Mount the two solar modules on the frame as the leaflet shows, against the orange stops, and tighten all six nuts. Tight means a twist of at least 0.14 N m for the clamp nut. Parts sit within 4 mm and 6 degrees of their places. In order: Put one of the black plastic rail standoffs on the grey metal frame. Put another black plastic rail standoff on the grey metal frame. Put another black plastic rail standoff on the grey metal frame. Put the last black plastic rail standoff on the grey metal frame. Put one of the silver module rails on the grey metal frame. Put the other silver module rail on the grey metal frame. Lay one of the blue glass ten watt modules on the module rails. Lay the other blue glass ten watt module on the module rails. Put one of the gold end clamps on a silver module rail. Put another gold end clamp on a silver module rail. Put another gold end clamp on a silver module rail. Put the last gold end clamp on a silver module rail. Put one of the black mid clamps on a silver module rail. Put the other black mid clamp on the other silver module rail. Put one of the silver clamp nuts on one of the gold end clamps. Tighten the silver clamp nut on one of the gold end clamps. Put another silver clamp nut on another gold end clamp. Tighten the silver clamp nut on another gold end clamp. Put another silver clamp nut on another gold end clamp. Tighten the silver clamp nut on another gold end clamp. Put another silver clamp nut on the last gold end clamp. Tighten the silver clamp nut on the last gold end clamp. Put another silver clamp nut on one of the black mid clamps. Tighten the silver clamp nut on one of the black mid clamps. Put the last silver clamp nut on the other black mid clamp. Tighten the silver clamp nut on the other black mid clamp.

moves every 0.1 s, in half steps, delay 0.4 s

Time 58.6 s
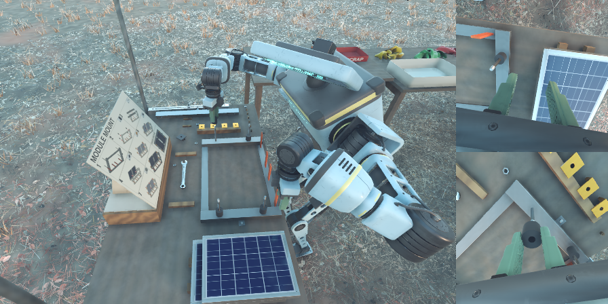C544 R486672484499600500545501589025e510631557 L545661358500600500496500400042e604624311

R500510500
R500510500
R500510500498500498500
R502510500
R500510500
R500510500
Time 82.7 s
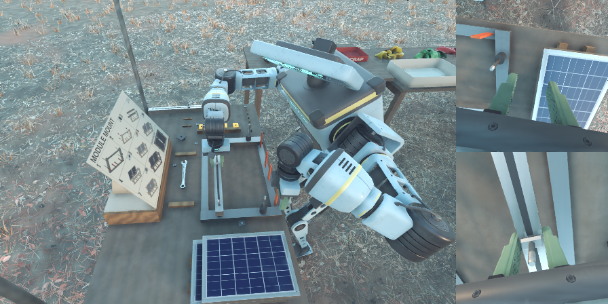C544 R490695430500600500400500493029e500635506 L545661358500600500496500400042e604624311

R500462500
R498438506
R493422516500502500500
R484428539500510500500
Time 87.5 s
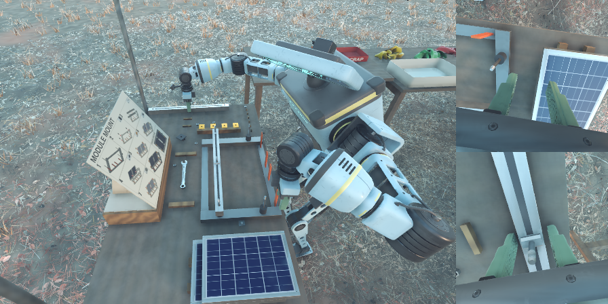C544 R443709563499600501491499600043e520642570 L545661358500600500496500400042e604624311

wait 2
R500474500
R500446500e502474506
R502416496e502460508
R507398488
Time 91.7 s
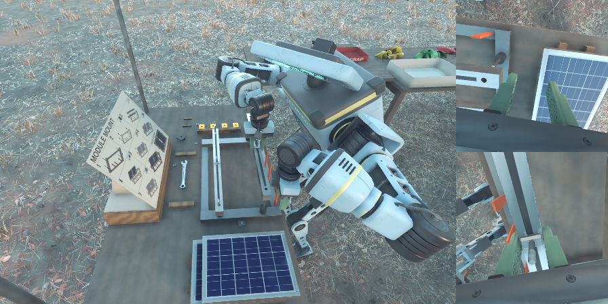C544 R532674432499600500400499494029e502620503 L545661358500600500496500400042e604624311

R500508502498500500500
R502508502
R502508502
R500508502
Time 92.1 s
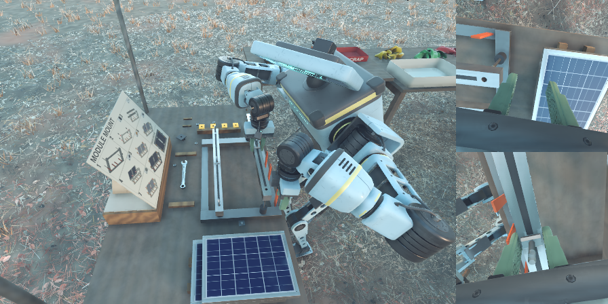C544 R532674432499600500400499494029e502620503 L545661358500600500496500400042e604624311

R500508500
R500508500
R500508500
R500508500
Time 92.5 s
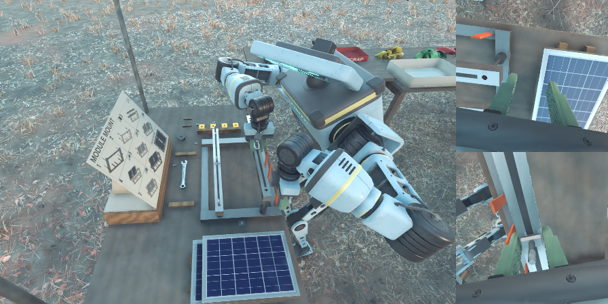C544 R533677433499600499400499494029e502621504 L545661358500600500496500400042e604624311

R500504500
hold
hold
R500516500
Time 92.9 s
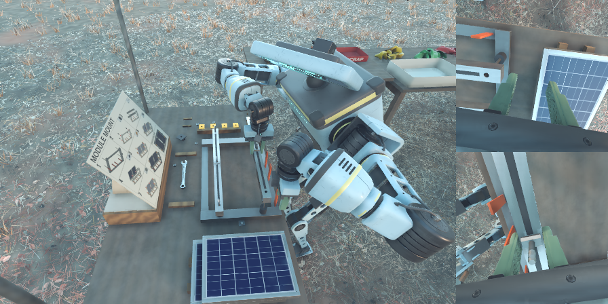C544 R533679433499600499400499494029e502623504 L545661358500600500496500400042e604624311

R500536500
R502548502
R502548502e498520498
R502542500
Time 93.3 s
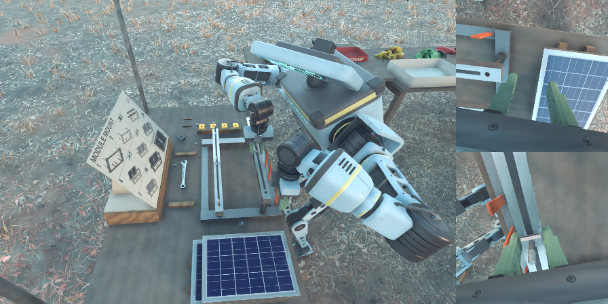C544 R533680433499600499400499494029e502623504 L545661358500600500496500400042e604624311

R500532500500500502500
R500522500
R500512500
R500504500
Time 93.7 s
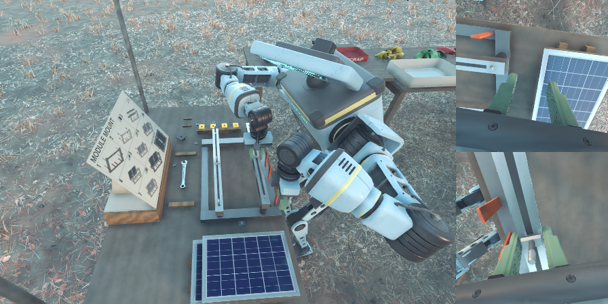C544 R533690433499600499400499494029e501628503 L545661358500600500496500400042e604624311

hold
hold
R500502500498500500514
hold
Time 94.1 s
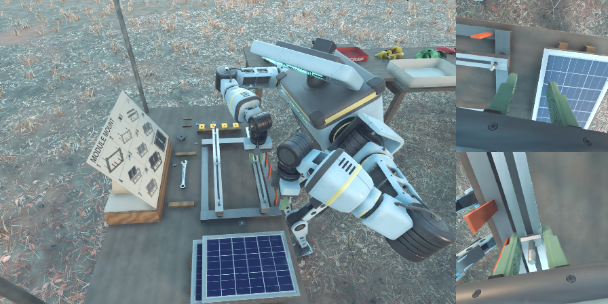C544 R532695433498600499400498494029e501631503 L545661358500600500496500400042e604624311

hold
hold
R500488500
R500464500
R500440500
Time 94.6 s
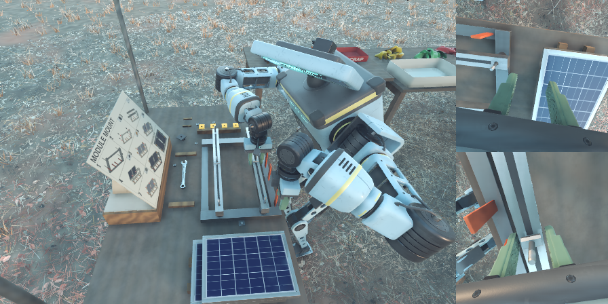C544 R533695433498600498400498494043e501631503 L545661358500600500496500400042e604624311

R500422500
R500426500
R500446500e504466500
R500472500e504478502
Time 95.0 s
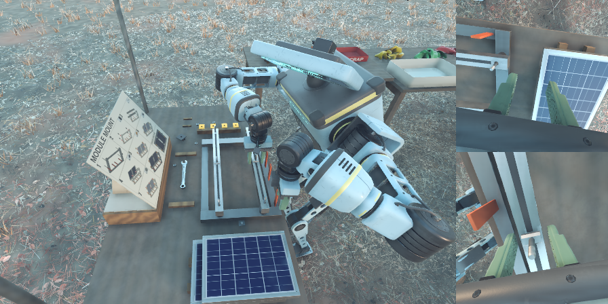C544 R533692433498600498400498494043e501630503 L545661358500600500496500400042e604624311

hold
hold
hold
hold
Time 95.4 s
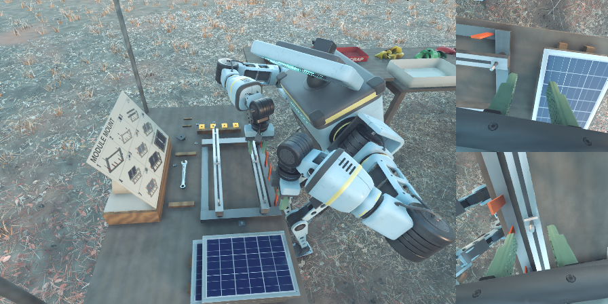C544 R533678433498600498400498494043e502622504 L545661358500600500496500400042e604624311

hold
R498500498
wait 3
B499501500
B497503499
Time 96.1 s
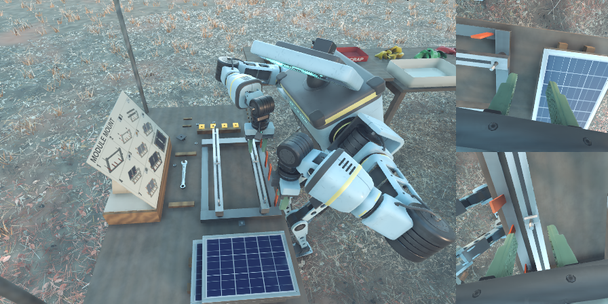C544 R533676433498600498400498494043e502621504 L545661358500600500496500400042e604624311

B495507499
R502500500 B492511498
B488514497
B485517495
B483520495
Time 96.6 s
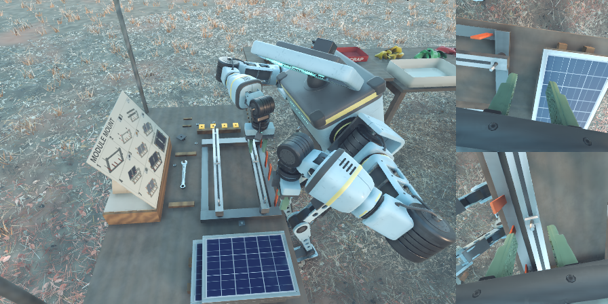C544 R533677432498600498400498494043e503621504 L545661357500600500496500400042e604624311

B481524494
B478527494
B476529493
B474531493
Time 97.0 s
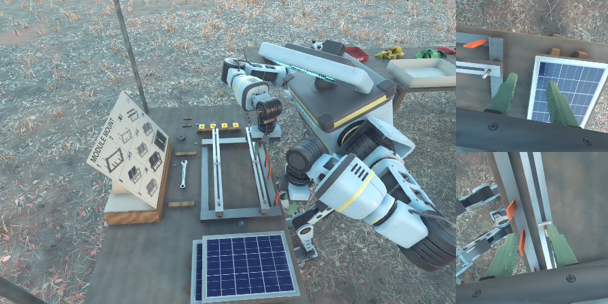C544 R540677428498600498400498495043e509621500 L551661353500600500495500400042e609624306

B473534492
B471535492
B470537491
B469538491
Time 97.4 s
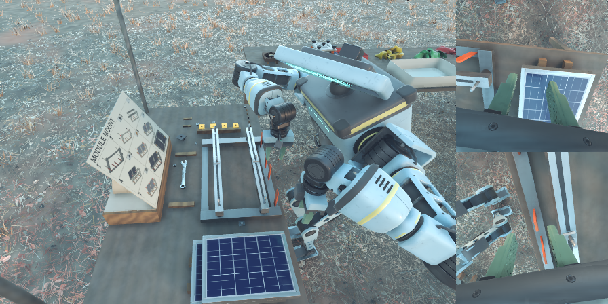C544 R551677420498600498400498497043e521621493 L561661345500600500493500400042e617624297

B468539491
B468539491
B468540490
B468540490
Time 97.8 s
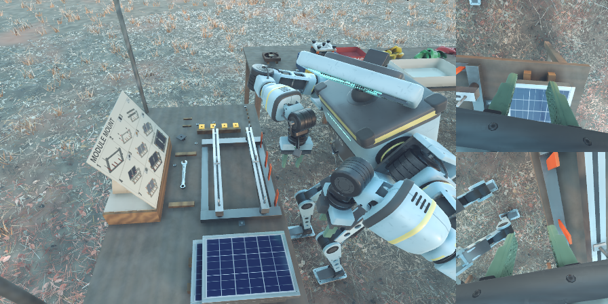C544 R566677409498600498400498499043e537621484 L574661334500600500490500400042e629624285

B468539491
B468538491
B469537491
B471535491
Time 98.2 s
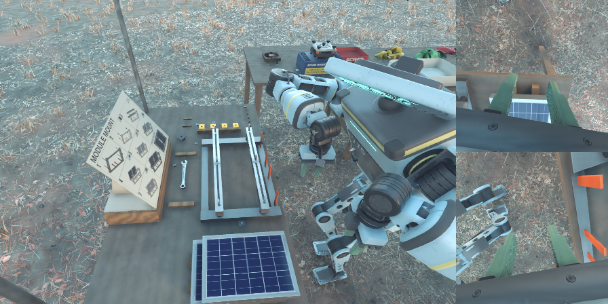C544 R582677397498600498400498502043e555621472 L588661322500600500487500401042e641624272

B473534492
B474532493
B476530493
B477527493
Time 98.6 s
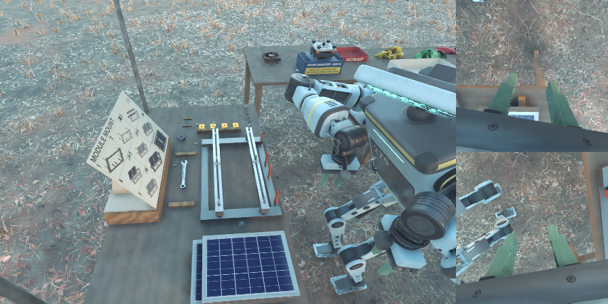C544 R597676385498600498400498505043e573621461 L601661309500600500485500401042e653624258

B480524494
B482521495
B485518496
B488515497
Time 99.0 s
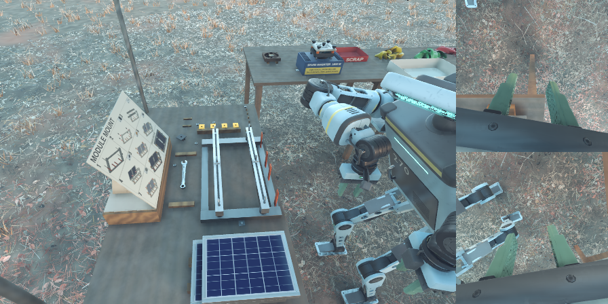C544 R609676375498600498400498507043e587621451 L611661299500600500482500402042e662624246

B491511497
B494508498
B497504499
hold
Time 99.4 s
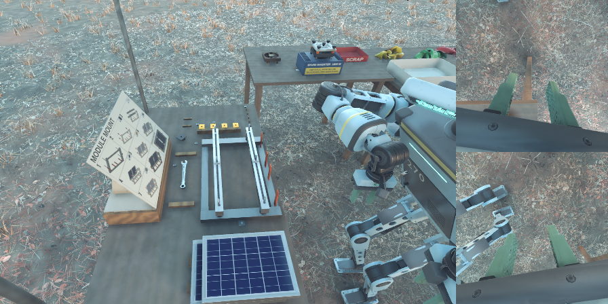C544 R617676368498600498400498509043e597621444 L618661292500600500481500402042e669624238

hold
hold
L500500502
L498502506504498500500
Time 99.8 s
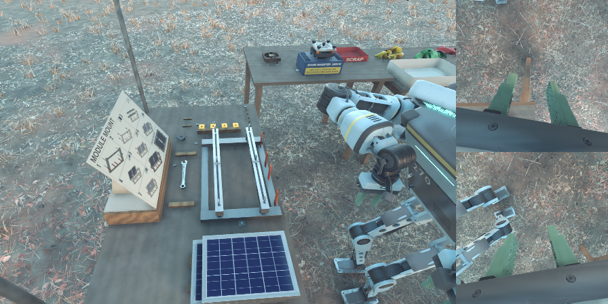C544 R619676366498600498400498509043e600621441 L620661290500600500481500402042e671624234

L495506512506494502500
L491510519510490501500
L490512527512488501500
L488512533516486501500
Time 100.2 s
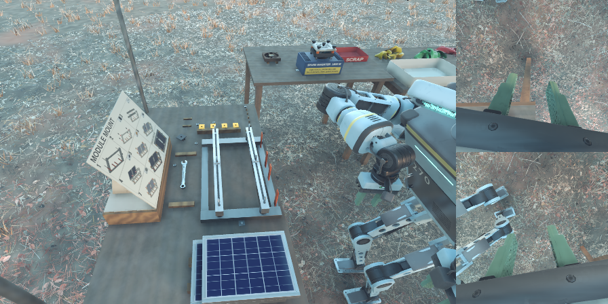C544 R619677366498600498400498509043e600621441 L620661290500600500481500402042e671624235

L484514539520482501500
L483514545524478499500
L481516551526474498500
L477516555530470496500
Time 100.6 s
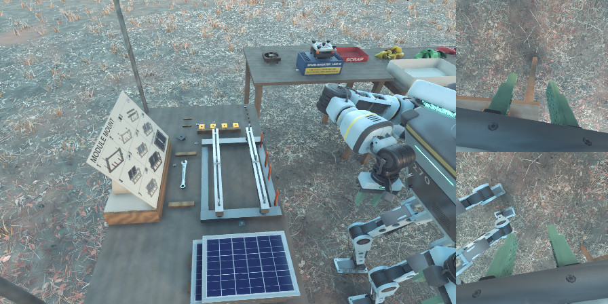C544 R619677366498600498400498509043e600621441 L618664295499600508488508401042e670624235

L478514561532468494500
L476512566536464492500
L474508568539462490500
L470506568541458486500
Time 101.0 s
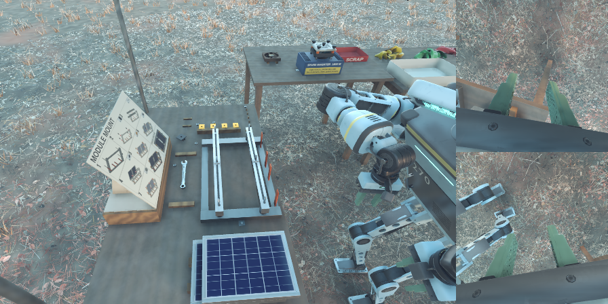C544 R619677366498600498400498509043e600621441 L614667305497597525506525403042e668626235

L468504568543456483500
L466500568547454479500
L464496564549452475500
L461492560550450471500
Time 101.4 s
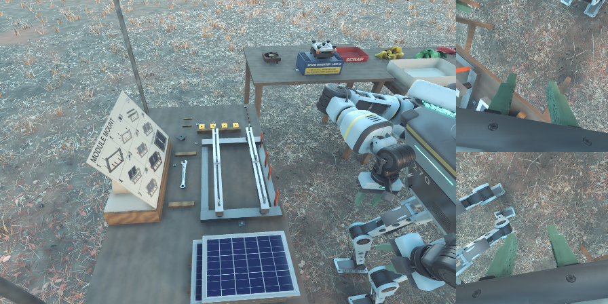C544 R619677366498600498400498509043e600621441 L609669319494587549534548419042e665628236

L459490554552448467500
L455490547556448465500
L450490539556450463500e488534505
L448490529558450459500e488534505
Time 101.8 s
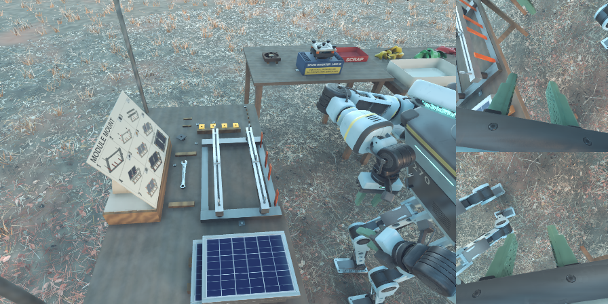C544 R619677366498600498400498509043e600621441 L601669334486568572566561455042e661632237

L447490519560450456500e492534504
L446494509560450456500
L444496499562452456500
L445504487562454458500
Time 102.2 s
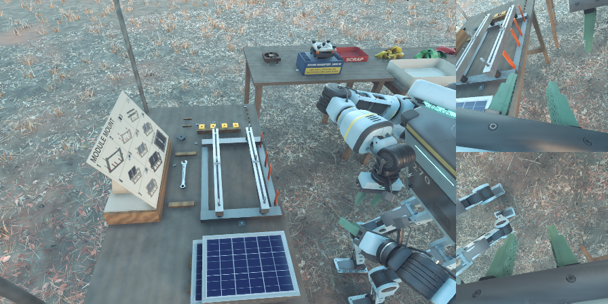C544 R619676366498600498400498509043e600621441 L591667344471542586589546508042e659637238

L447510477562454460500e496536506
L450514469562454460500e496530506
L456518463562458462500e496528506
L459526454560458464500e498534508
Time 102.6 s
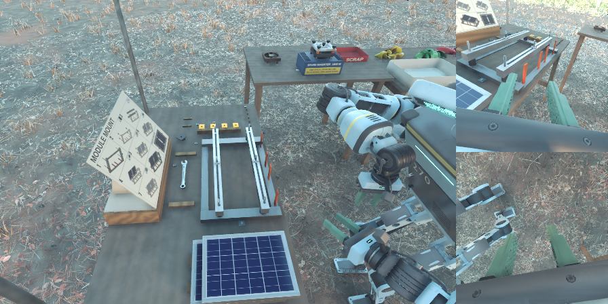C544 R619677366498600498400498509043e600620441 L580666345449517584586501552042e656644239

L465532450558460469500e500532506
L473534446556460473500e500530508
L481538445553462477500e502530508
L487540445551464479500e502528508
